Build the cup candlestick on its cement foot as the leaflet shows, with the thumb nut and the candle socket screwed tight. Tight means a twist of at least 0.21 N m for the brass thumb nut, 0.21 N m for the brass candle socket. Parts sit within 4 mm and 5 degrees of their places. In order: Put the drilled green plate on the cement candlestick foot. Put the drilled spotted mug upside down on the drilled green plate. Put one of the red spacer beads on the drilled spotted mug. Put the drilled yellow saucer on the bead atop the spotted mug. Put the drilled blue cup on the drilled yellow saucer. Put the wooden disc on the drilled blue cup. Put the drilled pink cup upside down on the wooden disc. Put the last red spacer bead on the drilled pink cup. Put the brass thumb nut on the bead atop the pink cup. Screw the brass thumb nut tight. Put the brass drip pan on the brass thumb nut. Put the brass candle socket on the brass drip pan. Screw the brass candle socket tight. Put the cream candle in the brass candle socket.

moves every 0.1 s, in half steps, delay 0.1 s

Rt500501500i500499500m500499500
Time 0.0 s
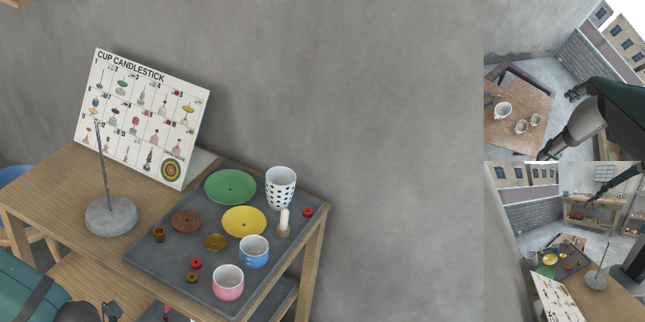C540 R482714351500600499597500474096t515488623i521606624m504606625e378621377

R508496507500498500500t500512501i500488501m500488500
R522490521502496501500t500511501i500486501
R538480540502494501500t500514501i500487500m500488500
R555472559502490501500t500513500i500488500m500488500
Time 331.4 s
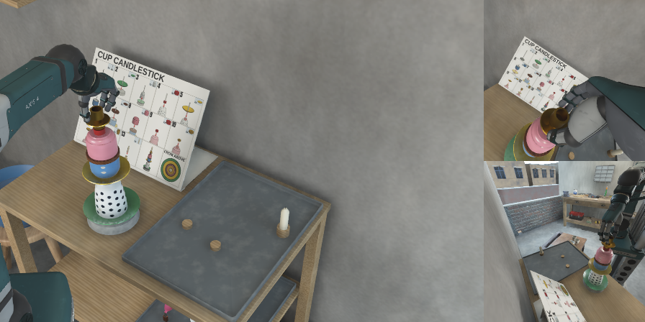C540 R424692521481597511552500586045t515517624i523577626m506577626e400639403

hold
R500478500
R503456499
R512448492500504500500
R529452481500508500500t500502500i500499500m500499500
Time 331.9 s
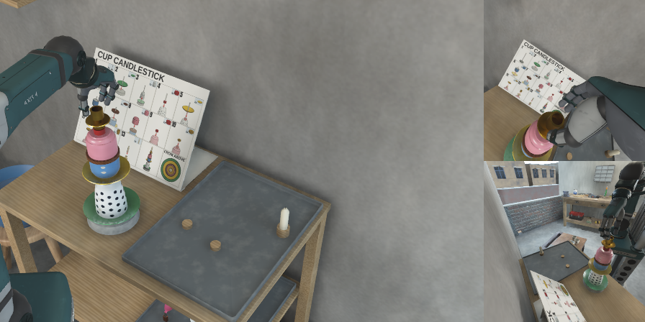C540 R424686521481597511552500585045t515517624i523577626m506577626e400639403

R558466470500516500500t501509499i500496499m500496499
R584484463500522500500t500503500i500496500m500496500
R606508469500526500500t500510498i500495499m500495498
R618526480502528501500t500499500i501500500m500499500
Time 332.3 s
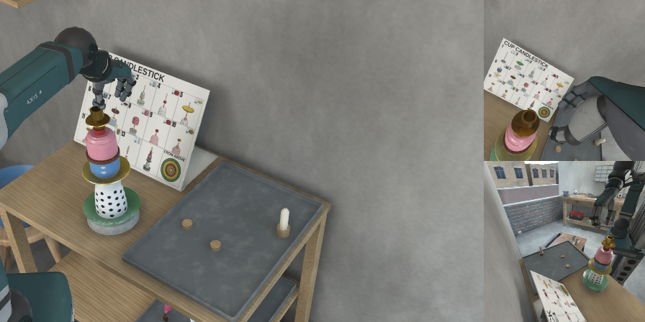C540 R440681515482597515564500577035t515523624i523573625m506573625e400639402

R625540487502528501500t500498500i501500500
R626546487500528500500
R625554485500526500500
R621560485501524498500
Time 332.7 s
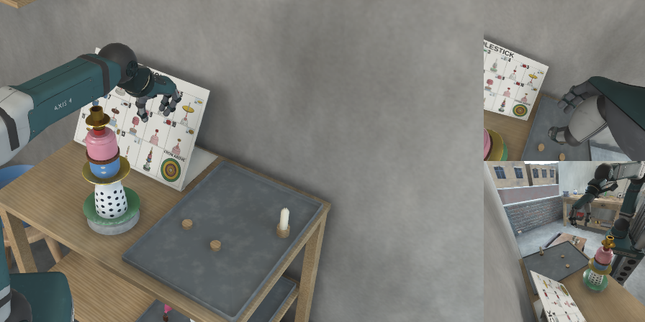C540 R462688514484597518577501564037t515521624i524573625m506573625e403639407

R616566486503522499500
R614572487503520499500
R609576487501520498500
R607580487500518500500
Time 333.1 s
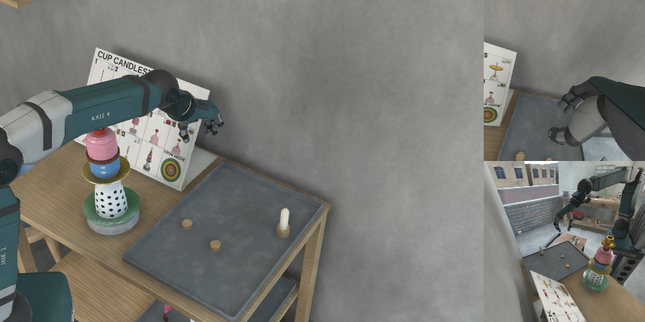C540 R488704512487597522587501550037t515521624i524573625m506573625e414642418

R606582486501518498500
R603582487503516499500
R603582487503516499500
R603582487503516499500
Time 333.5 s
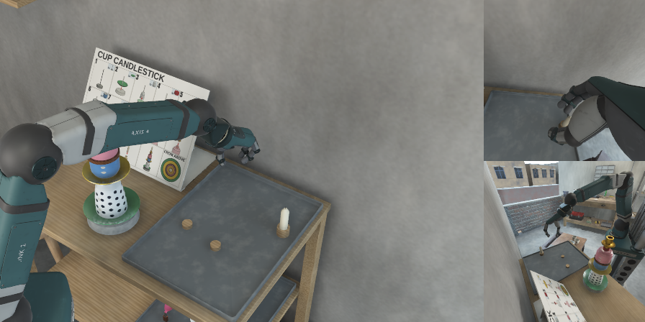C540 R509721511489597524592501539037t515521624i524573625m506573625e427647426

R602582489503514499500
R600580488503512499500
R592574489501512498500
R579564489503510499500
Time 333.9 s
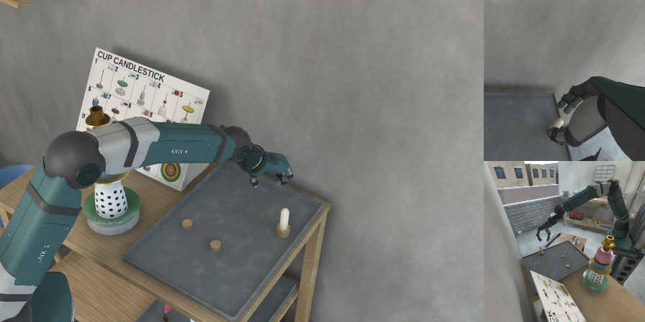C540 R529737509491596525595501530037t515521624i524573625m506573625e442657434

R559548492503508499500
R541532494
R521518495501502498500
hold
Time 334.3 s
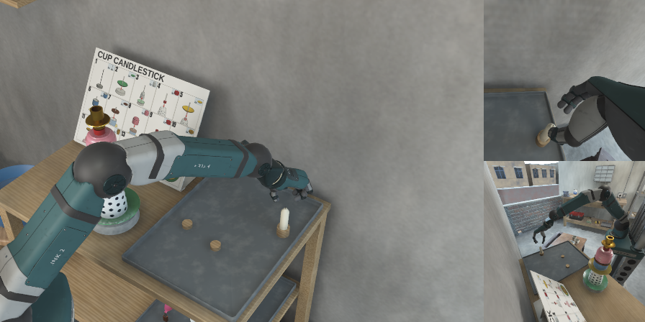C540 R538744509492596526596500527037t515521624i524573625m506573625e448663436

hold
hold
R500518500
R500534500
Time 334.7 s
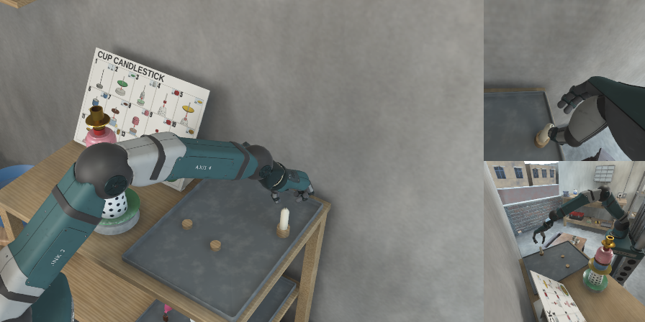C540 R539745509493596527596500526037t515521624i524573625m506573625e448663436

R500546500
R500546500
R500544500
R500544500
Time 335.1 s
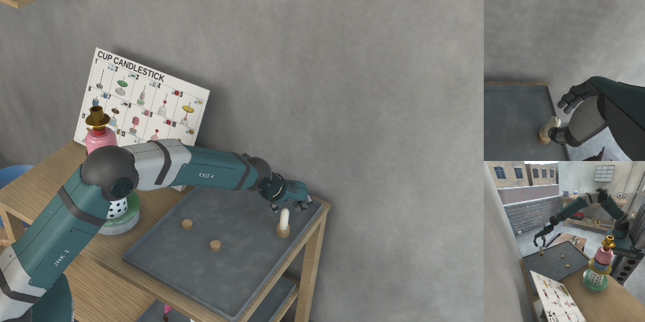C540 R539754509493596527596500526037t515521624i524573625m506573625e450666437

R499538497
R499532497
R500518500
hold
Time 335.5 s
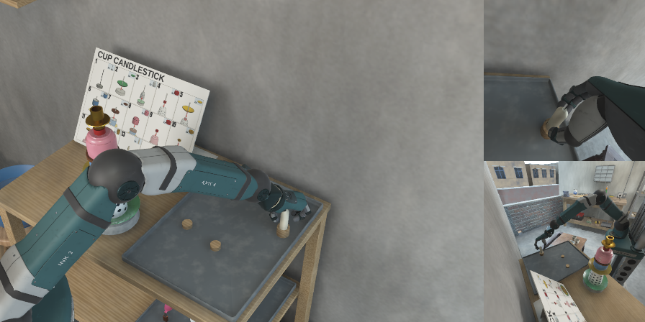C540 R539762508493596527596500526037t515521624i524573625m506573625e453669439

hold
Rt500504500i499495500m500495500
hold
Ri500495500m500495500
Rt500503500i500495500m500495500
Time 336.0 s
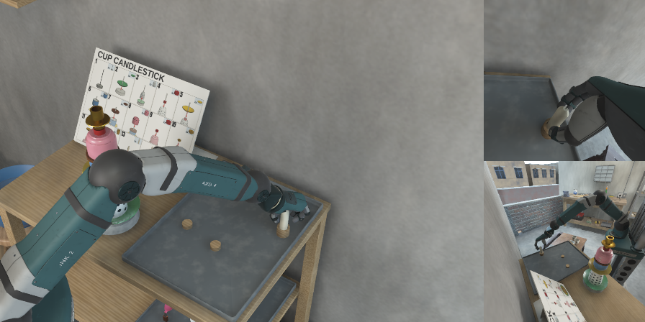C540 R539762509493596527596500526031t515524624i524570625m506569625e453669439

Ri500495500m500495500
Rt500503500i500495500m500495500
Rt500503500i500495500m500495500
Rt500503500i500495500m500495500
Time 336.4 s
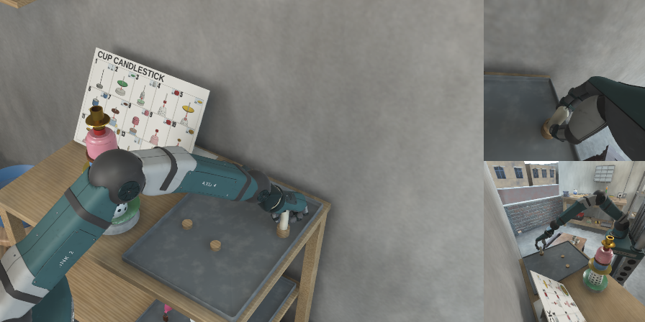C540 R539762509493596527596500526021t516527624i524563625m506563625e453669439

Rt500503500i500495500m500495500
Rt500499500i500499500m500495500
Rm500495500
Rt500501500i500498500m500499500
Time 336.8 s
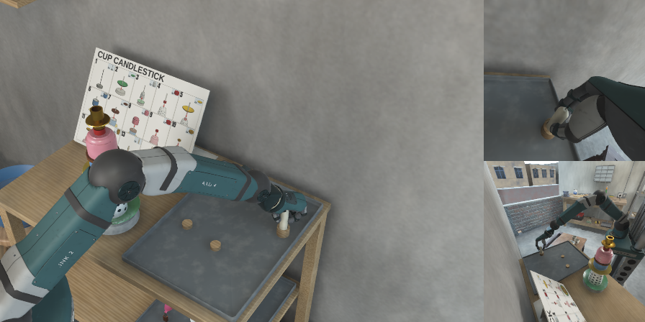C540 R539762509493596527596500526016t515527624i524560626m506557626e453669439

Rt500507499i499496499m500499499
Rt500511498i499494498m500498498
Rt500508498i499496498
Rt501509498i499495498
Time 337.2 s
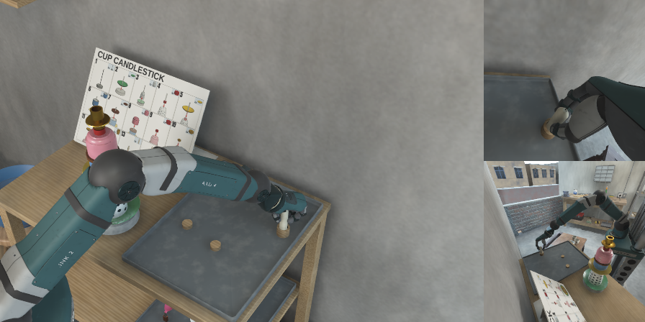C540 R539762509493596527596500526014t515529624i524559625m507557625e453669439

Rt501508498
hold
Rm499496499
R500496500
R500478500t501509498m500496498
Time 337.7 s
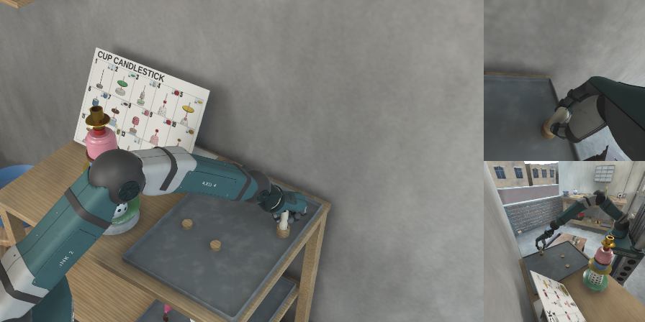C540 R539762509493596527596500526014t515529624i524559625m506557625e453669439

R500454500
R498432499
R496420500
R482416502500498500500t501510497
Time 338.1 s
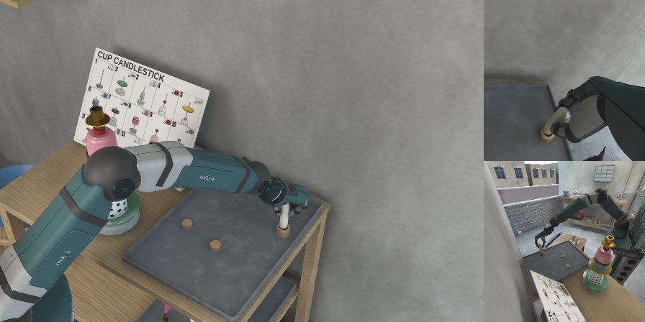C540 R538754508493596527596500526014t515529624i524559625m507557625e451666437

R464418504499496502500i499494498
R440422507499492502500
R421424511500490500500t501511497m499495497
R408424513500488500500
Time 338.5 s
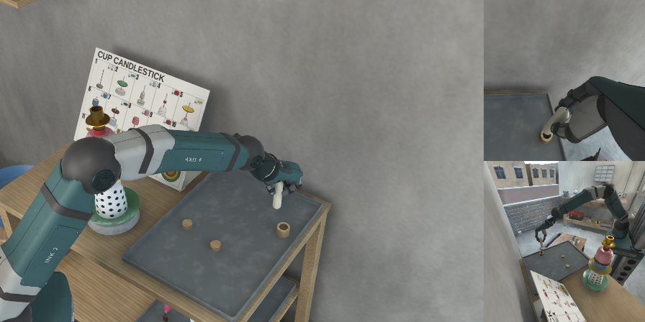C540 R531737509492596526596500529014t515529624i524559625m507557625e442658434

R403422515499488502500m499495498
R400422516499486502500
R400422516499486502500
R400422516499486502500
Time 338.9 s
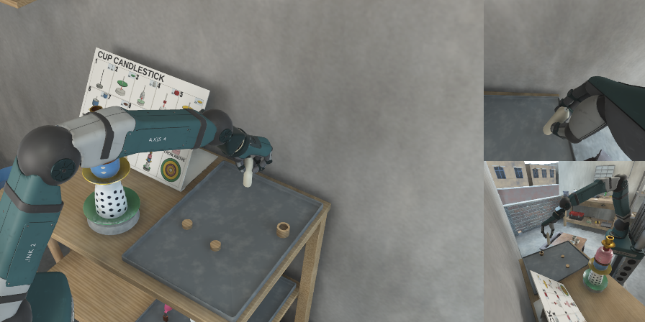C540 R511720511490596526593500537013t515529624i524559625m506556625e428648427

R400422516499484502500
R399422518500484500500
R398422517500484500500
R399422518499482502500
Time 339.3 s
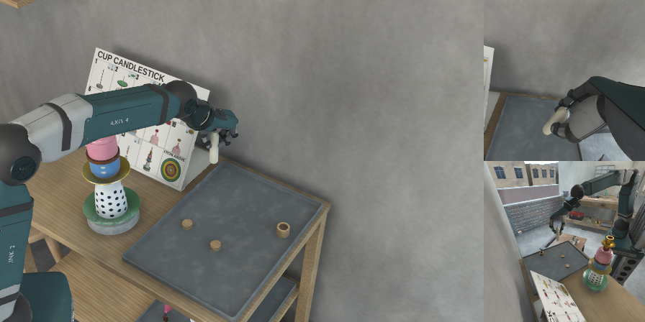C540 R491704514488596524588499547013t515529624i524559625m506556625e415642419

R399422518499482502500
R399422518499482502500
R398422517499480502500
R395426518499480502500
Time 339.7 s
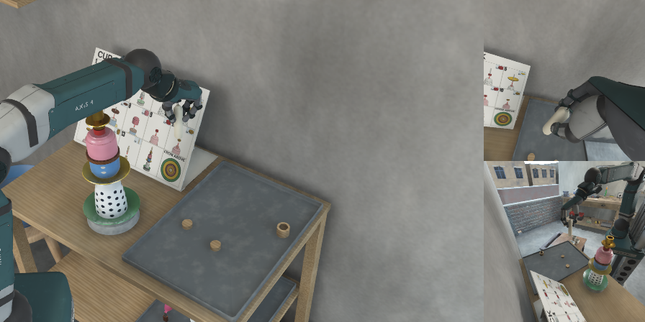C540 R470688516484596522581500558013t515529624i524559625m506556625e407640412

R390432519499478502500
R383446521500476500500
R382462520500474500500
R388478520499476502500
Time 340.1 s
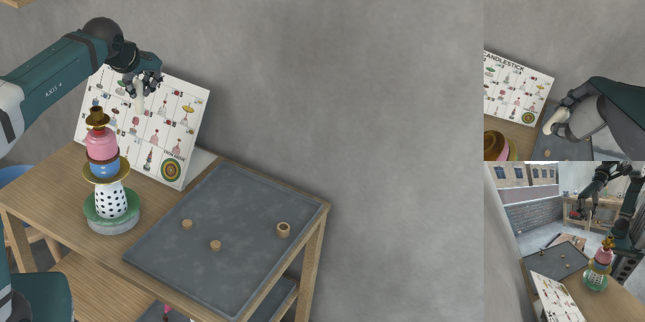C540 R448674518481596519571500570013t515529624i524559625m506556625e402639407

R399492518499480502500
R422502514501484503500
R445504509502488501500
R470504506
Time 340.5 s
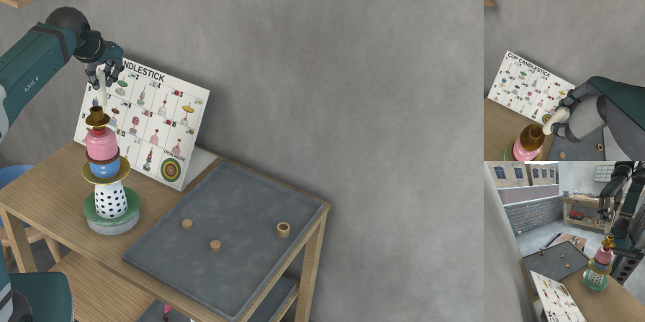C540 R429671521478596516560500580013t515529624i524559625m506556625e400639404

hold
R495500502499500502500
hold
hold
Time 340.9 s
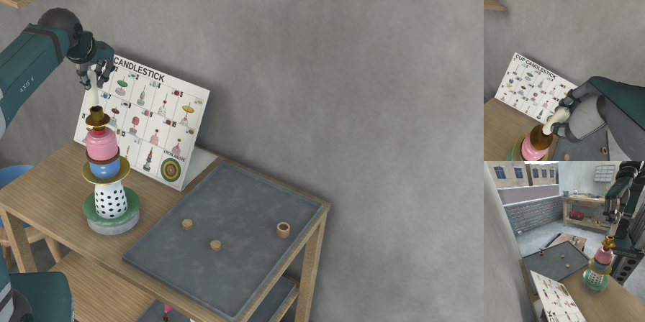C540 R425672521478596516558500582013t515529624i524559625m506556625e400639404

hold
hold
R499504502499496497500
R499506502498492495500
R499508504498490493500
